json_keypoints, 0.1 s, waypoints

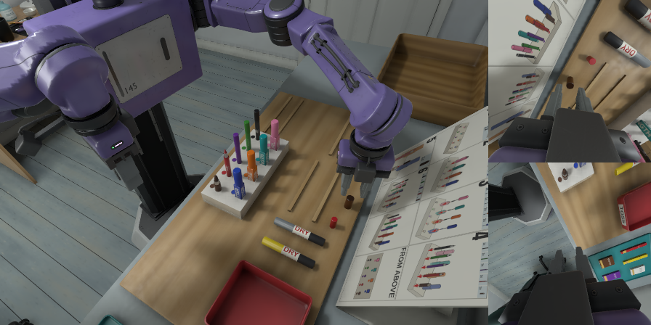R 384 -226 227, 0 0 -100, 100 -6 0, 25. L 661 106 78, 0 0 -100, -87 -50 0, 29. Base. Camera 773 -312 610, -49 46 -74, 74 67 -7
{"right": {"points": [383.9, -225.2, 346.6, 361.5, -224.1, 226.6, 406.3, -227.0, 226.6]}, "left": {"points": [660.9, 105.8, 198.2, 639.4, 93.7, 78.2, 682.0, 118.1, 78.2]}, "base": [0.0, 0.0, 0.000]}

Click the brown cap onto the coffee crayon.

{"right": {"points": [383.1, -225.3, 346.2, 360.7, -223.9, 226.2, 405.4, -227.3, 226.2]}, "left": {"points": [660.6, 105.0, 188.0, 639.2, 93.0, 68.0, 681.9, 117.3, 68.0]}, "base": [0.1, 0.0, 0.000]}
